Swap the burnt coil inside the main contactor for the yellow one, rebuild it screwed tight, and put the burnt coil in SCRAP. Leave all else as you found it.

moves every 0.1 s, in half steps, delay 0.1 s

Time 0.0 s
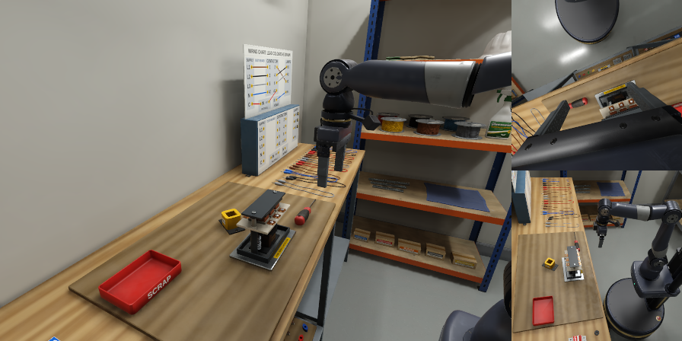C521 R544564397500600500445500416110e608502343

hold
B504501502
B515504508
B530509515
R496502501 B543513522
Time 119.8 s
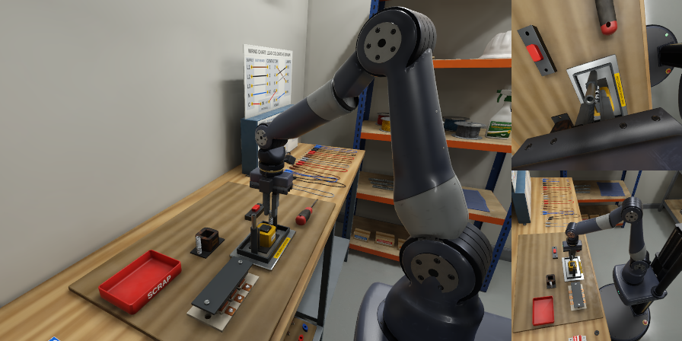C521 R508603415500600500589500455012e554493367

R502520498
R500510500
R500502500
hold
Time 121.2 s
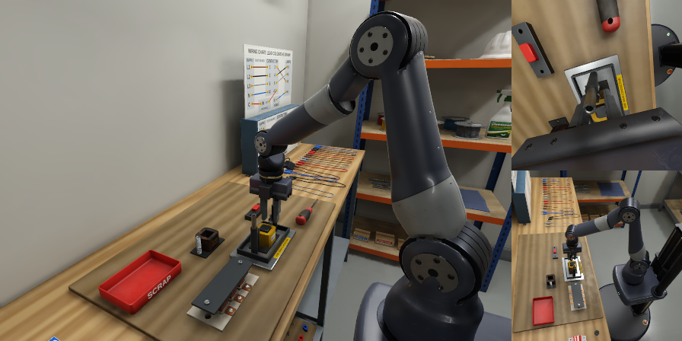C521 R508600415500600500589500455026e555492365

R458462483500500500504
R419486472
R391508461
R376520455
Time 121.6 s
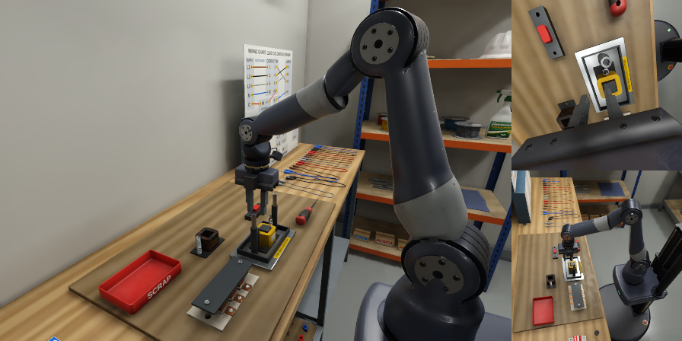C521 R492597409500600500589500455030e548494364

R374520452
R380520455
R391518459
R418512470500498502500
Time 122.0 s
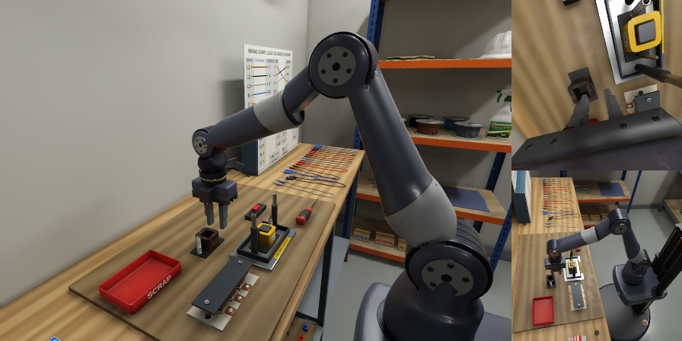C521 R468601400500600500589500455030e535500365

R452506482
R479502490
hold
hold
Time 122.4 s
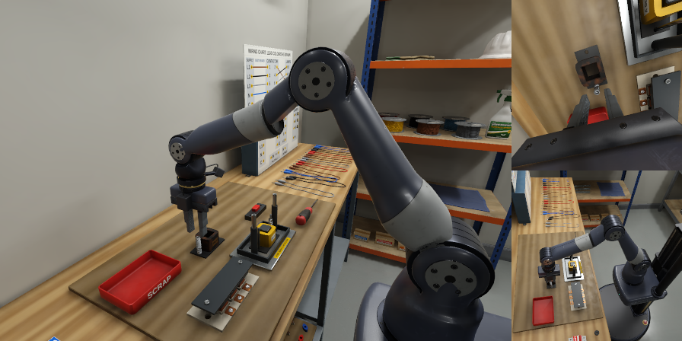C521 R459602396500600500590500456030e527505364

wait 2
R502500500
R502502500
R502516500
R502528500
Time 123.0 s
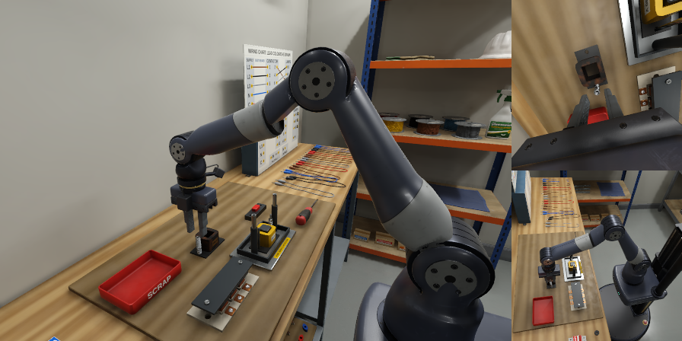C521 R459604396500600500590500456030e527506365

R502530500
R502524500
R502512500
hold
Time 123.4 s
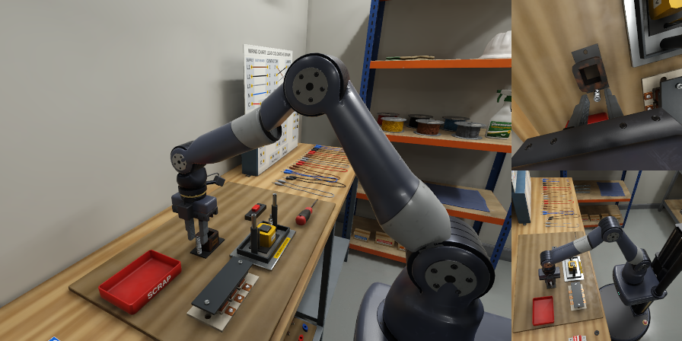C521 R458609396500600500590500456030e525507365

hold
R502498500500500500479
hold
hold
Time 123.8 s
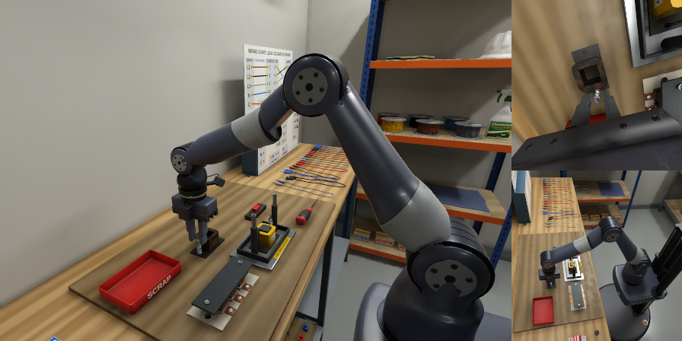C521 R459609396500600500590500456016e525507365

hold
hold
hold
R502498500500500500497
R502498500500500500497
R502498500500500500497
R502498500500500500505
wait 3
R502474498
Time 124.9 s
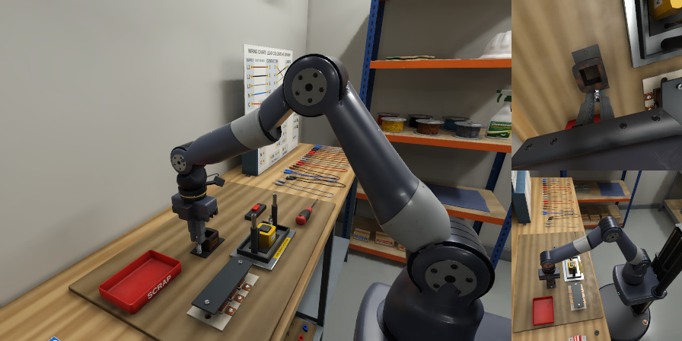C521 R459609397500600500590500456012e525508366

R502446498
R504426501
R508420501
R525428506
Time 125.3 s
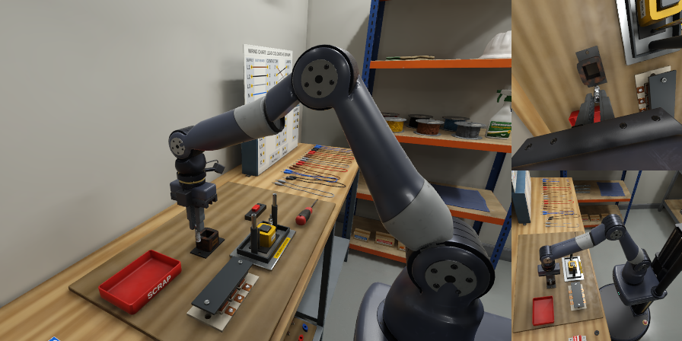C521 R459595397500600500590500456012e530503363

R549450510
R582468518
R606480522
R617486518500502500500
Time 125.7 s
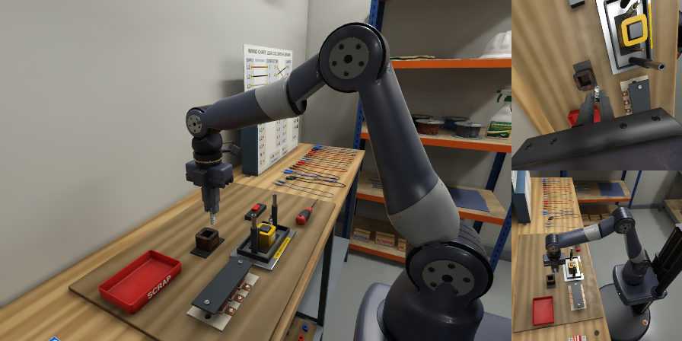C521 R472587400500600500590500456012e539498362

R612488509
R597492492
R579498477
R548508478
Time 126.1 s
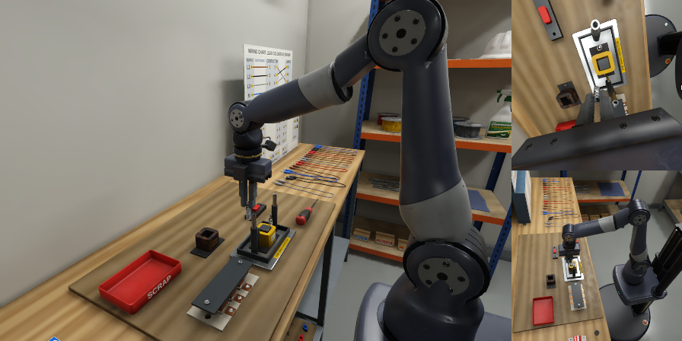C521 R495585400499600500589501455012e555490357

R524516488
R507512497
hold
hold
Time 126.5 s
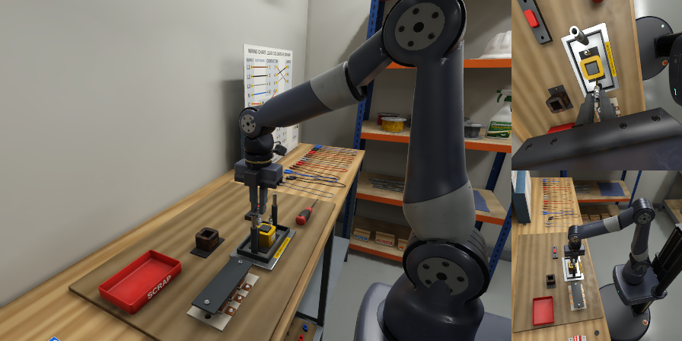C521 R499588398500600500589500455012e559488354

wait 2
R502508500
R504518501
R502526500
R502532500
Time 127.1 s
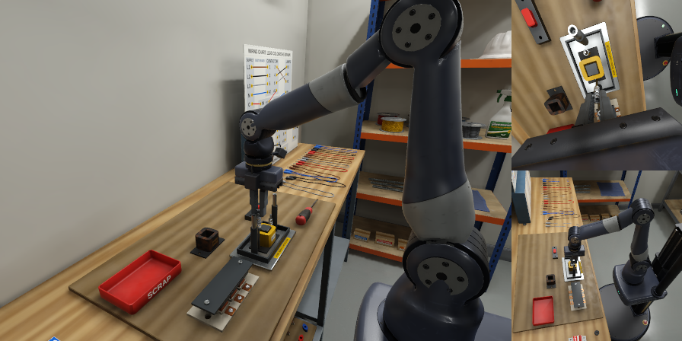C521 R499591398500600500589500455012e558489355

R500540500
R500548500
R502552500
R502546500
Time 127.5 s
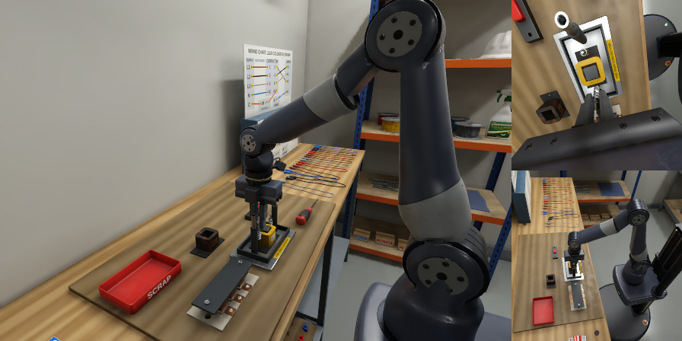C521 R499601398500600500589500455012e553491358

R502532500
R500520500
hold
hold
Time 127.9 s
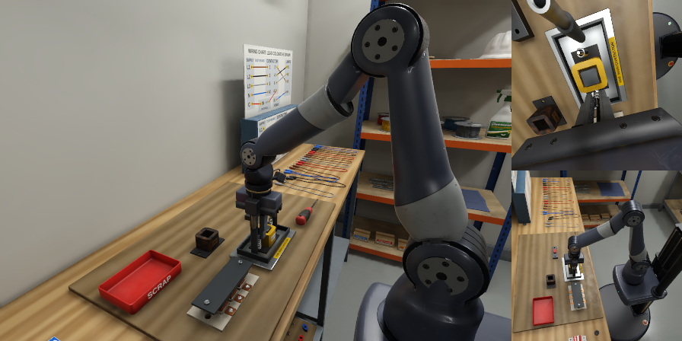C521 R499607398500600500589500455012e551492360

R502500500
hold
hold
R502500500500500500514
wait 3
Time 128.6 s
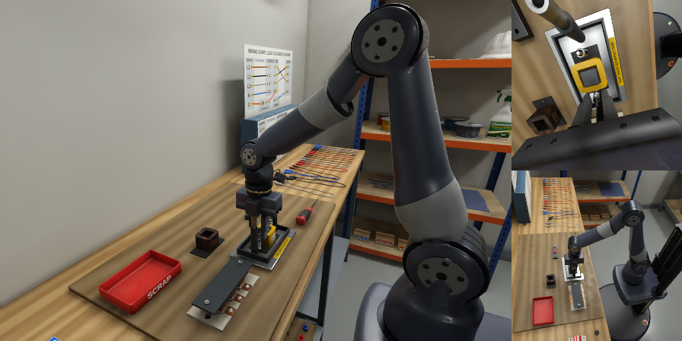C521 R499607398500600500589500455026e551492360

hold
hold
R500474500
R498448500
R487436508
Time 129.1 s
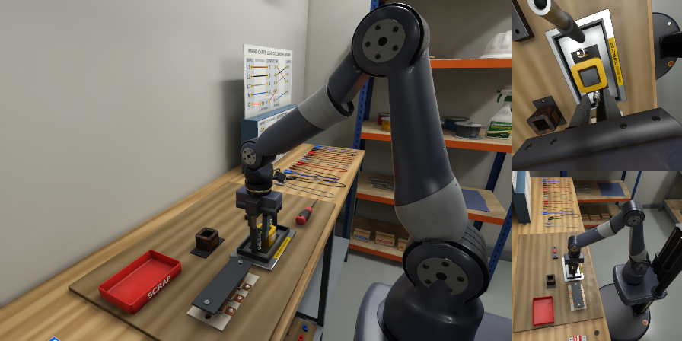C521 R499605398500600500589500455026e552492360

R469438517500500500526
R446458531
R431484547
R445506564
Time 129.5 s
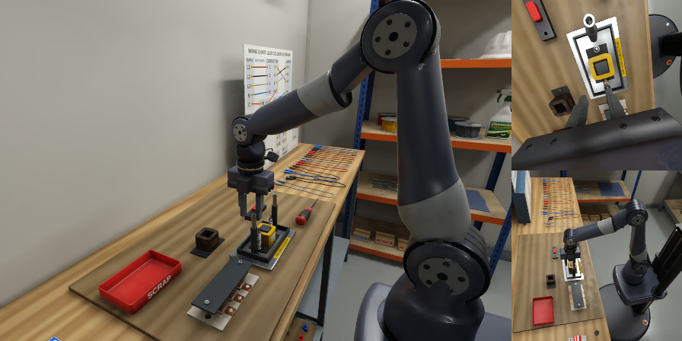C521 R490592403500600500589500455044e549493361

R473520577
R507530590
R532538601
R541542608
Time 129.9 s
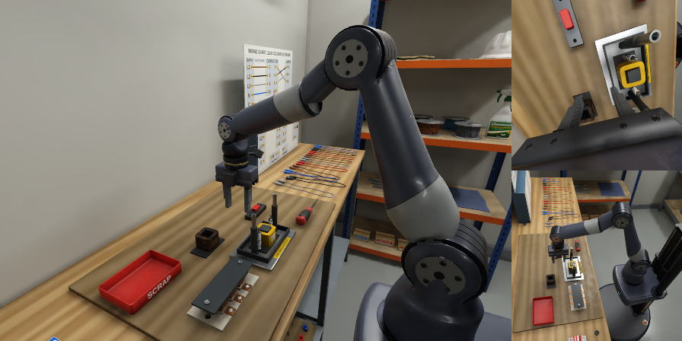C521 R486597421500600500589500455052e543500374

R541542606
R538540598
R534534587
R524522561
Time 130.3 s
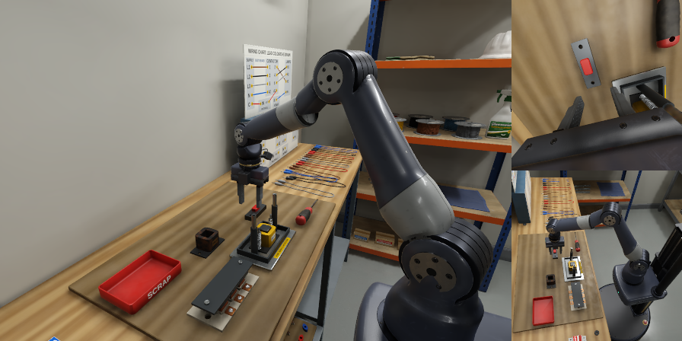C521 R495607443500600499589500455052e542508388

R516512535
R508504515
hold
hold
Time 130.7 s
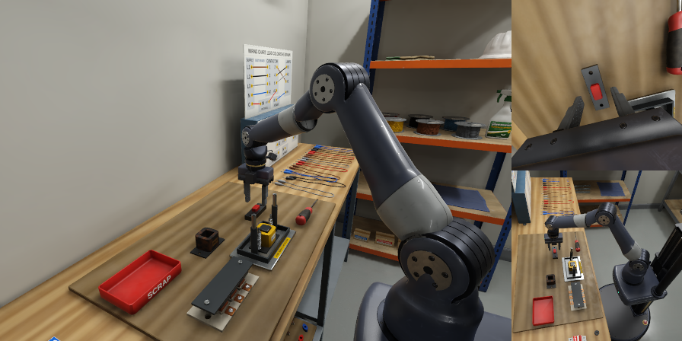C521 R497609451500600500589500455052e542511391

R500498498
hold
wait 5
R500522498
R500546498
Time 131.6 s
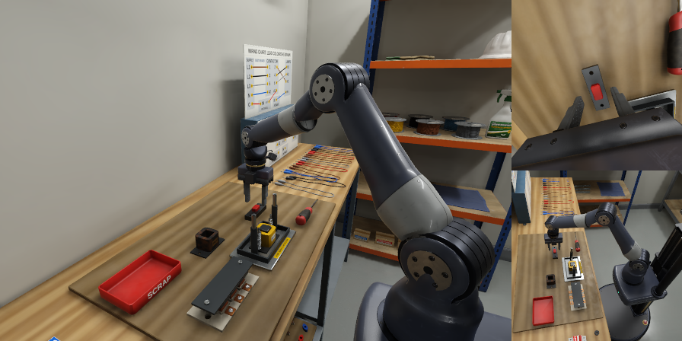C521 R497610451500600500589500455052e541511391

R502550498
R502538498
R500520498
hold
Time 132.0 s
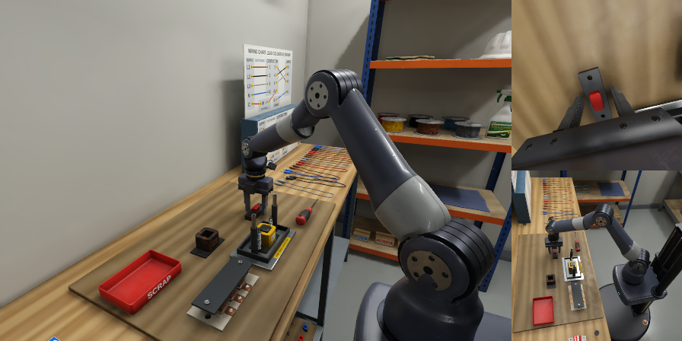C521 R497619450500600500589500455052e539514394

hold
R502498500500500500460
R502498500500500500460
R502498498500500500460
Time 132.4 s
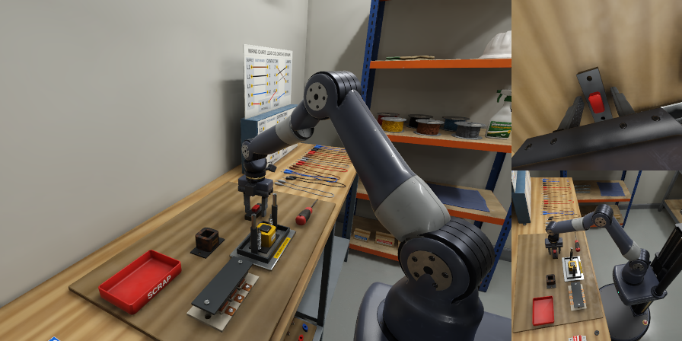C521 R497620451500600500589500455045e539514394

R502498498500500500460
hold
hold
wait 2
R499476492
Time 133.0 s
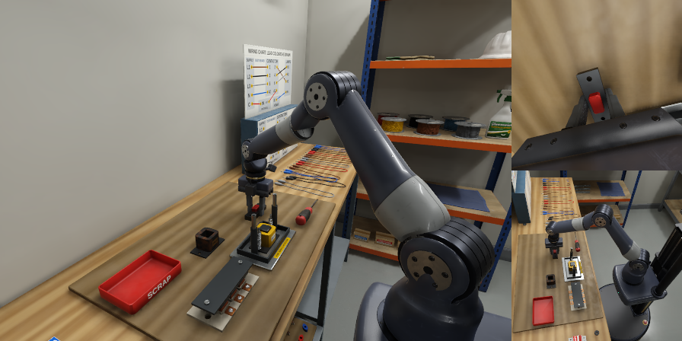C521 R497620450500600500589500455034e539514394

R495456479
R484442453
R476440425
R471438408
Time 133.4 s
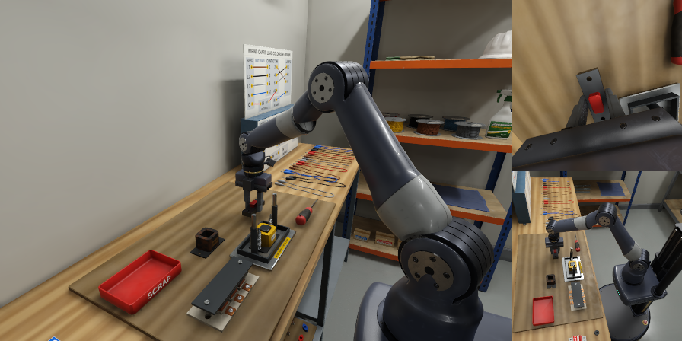C521 R494610441500600500589500455034e541507385

R470438400
R476442401
R487448407
R518462418
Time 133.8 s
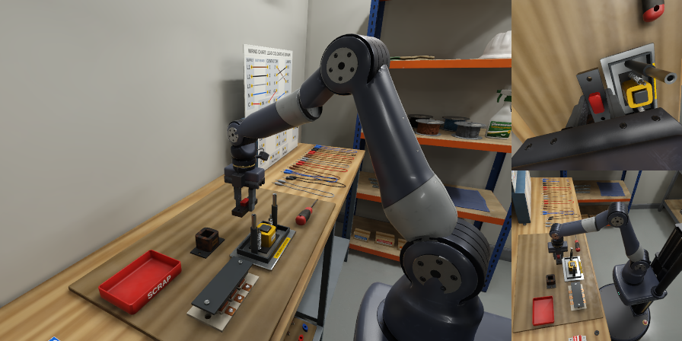C521 R489598419500600500589500455034e544498370

R548476433
R565488448
R565496460
R546506477
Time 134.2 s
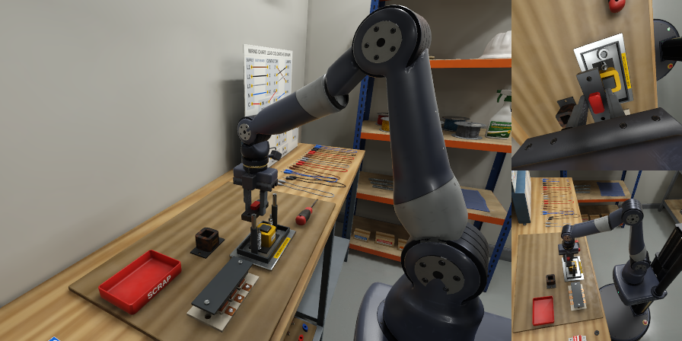C521 R501595408500600500589500455034e555491361

R522512490
R509510497
R504502499
hold
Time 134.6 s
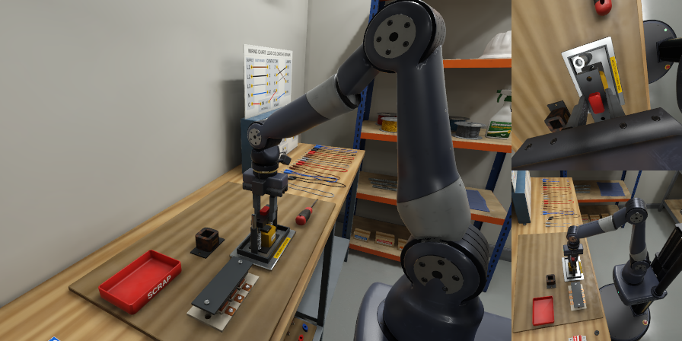C521 R504597406500600500589500455034e556490360

hold
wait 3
R500498502
hold
hold
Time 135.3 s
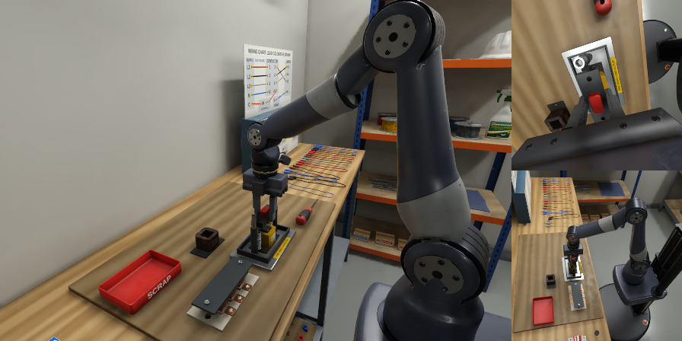C521 R504597406500600500589500455034e556491360

hold
R502504498
R502512500
R502518500
R502518500
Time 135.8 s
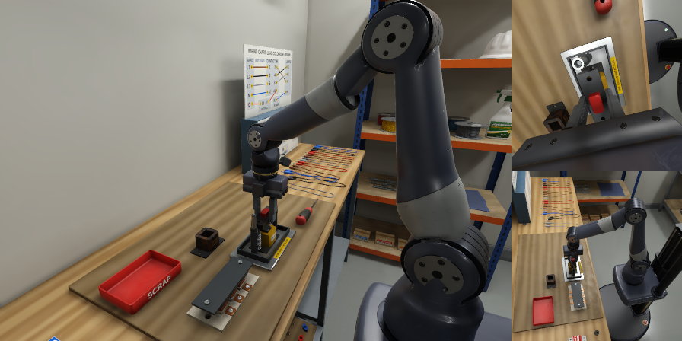C521 R504600406500600500589500455034e555491361

R500516498
R500512500
R502504500
hold
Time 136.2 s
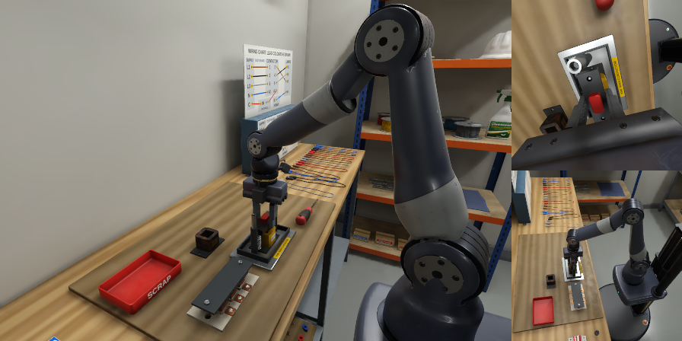C521 R504603406500600500589500455034e553492363

hold
hold
R502502498500500500514
hold
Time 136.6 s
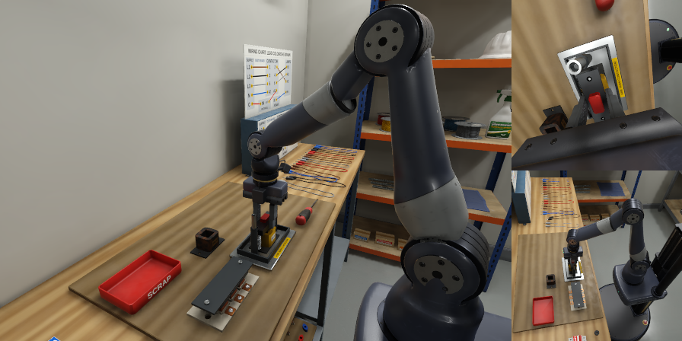C521 R504603406500600500589500455036e553492362

R500500500
hold
hold
hold
R490500476500500500540
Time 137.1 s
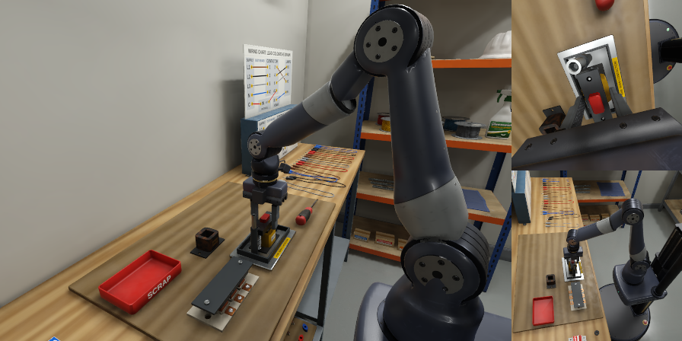C521 R504603406500600500589500455048e553492363

R474500447500500500540
R457500416500500500540
R447500394500500500540
R444500387500500502540
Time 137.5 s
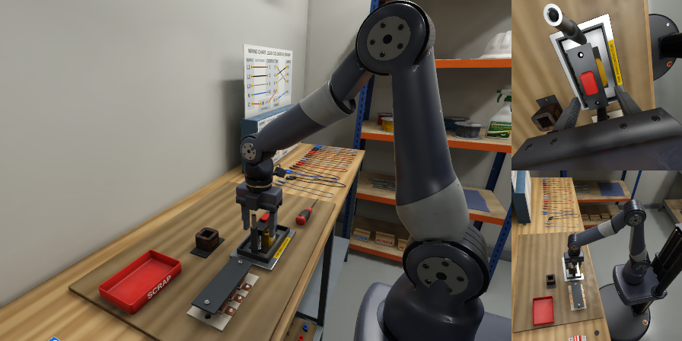C521 R497604393500600500589500455074e551491356

R442500385
R447500394
R451500403498500500500
R467498432
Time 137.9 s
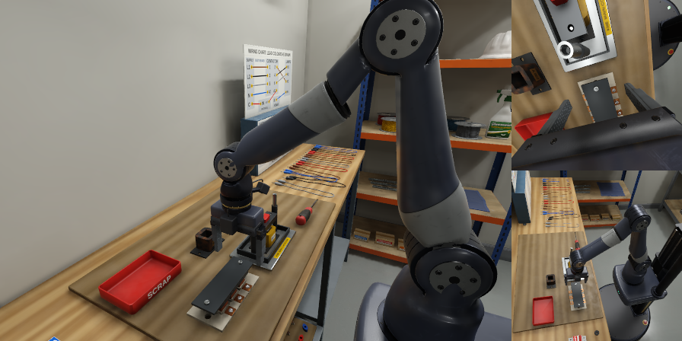C521 R485604369500600501589500455110e547491349

R479498456
R491500482
R497500495
hold
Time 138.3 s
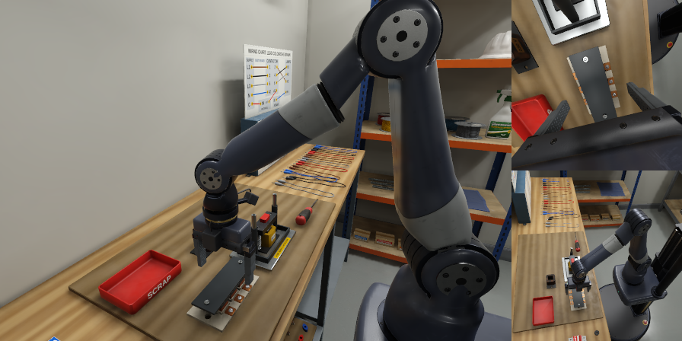C521 R481604360500600500589500455110e545492347

hold
hold
R502518500
R502542500
R502560500
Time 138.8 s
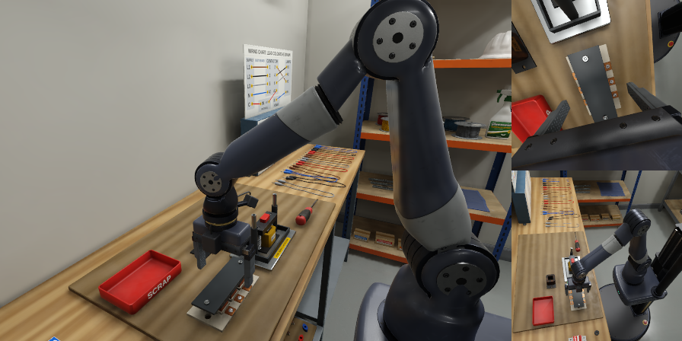C521 R481607360500600500589500455110e544492347

R502566502
R500552502
R500530500
R502514498
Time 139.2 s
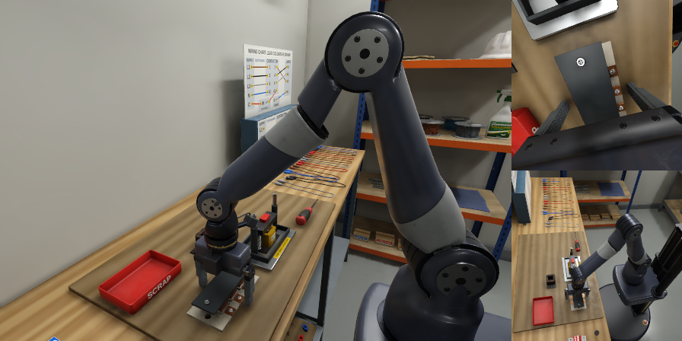C521 R480619361500600500589500455110e536496349

hold
hold
R502500500500500500460
R502500500500500500460
R502500500500500500460
